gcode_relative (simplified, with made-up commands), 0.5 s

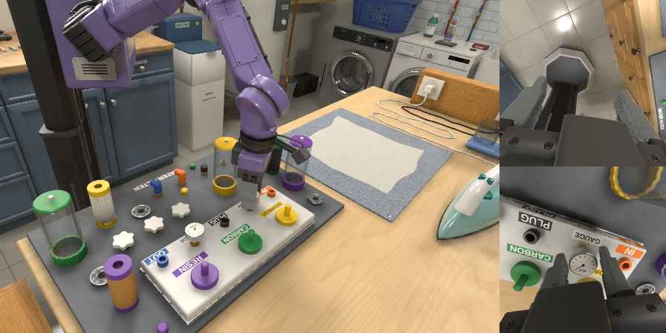R 399 -614 79, 0 0 -100, 46 89 0, 44. L 417 -75 247, 0 0 -100, 0 -100 0, 94. Base. Camera 244 -1115 509, 23 79 -56, 97 -22 8

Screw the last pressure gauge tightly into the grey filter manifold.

T1 G91 G1 X0.5 Y0.5 Z1.1 A0.0 B0.0 C40.5 S44.5
